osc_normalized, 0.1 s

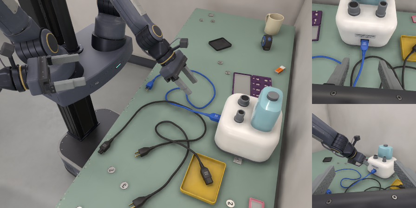R 342 -264 354, 60 80 -7, 80 -59 8, 110. L 551 24 176, 69 13 -71, 18 -98 -1, 54. Camera 814 -590 782, -38 57 -73, 83 55 -1

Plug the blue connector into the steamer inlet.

done
